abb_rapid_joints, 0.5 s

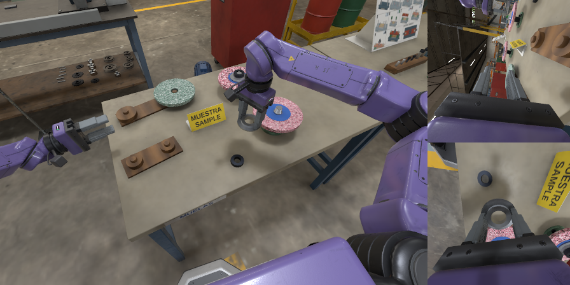R joints 100 58 89 103 58 117 -111, 500 -256 135, 0 0 -100, 89 45 0, 51. L joints 111 43 31 79 73 -78 -21, 605 173 135, 25 -97 0, 0 0 -100, 36. Torso joints 712. Base. Head -17 52. Camera 122 -22 571, 58 -18 -79, -29 -96 0
T_ROB_R: MoveAbsJ [99.9,57.5,88.5,103.1,57.6,117.5,-110.6], vmax, fine, tool0;
T_ROB_R: g_MoveTo 51.4;
T_ROB_L: MoveAbsJ [110.6,42.8,30.5,78.9,72.6,-77.7,-21.5], vmax, fine, tool0;
T_ROB_L: g_MoveTo 35.9;
Set_torso [712.1];
Set_base [0.0,0.0,0.0];
Set_head [-16.9,52.3];

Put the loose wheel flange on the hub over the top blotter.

T_ROB_R: MoveAbsJ [100.3,61.6,85.5,85.1,55.2,116.8,-132.4], vmax, fine, tool0;
T_ROB_R: g_MoveTo 41.3;
T_ROB_L: MoveAbsJ [110.4,42.8,30.5,78.9,72.6,-77.8,-21.5], vmax, fine, tool0;
Set_torso [713.1];
Set_base [0.1,0.0,0.0];
Set_head [-16.8,52.2];
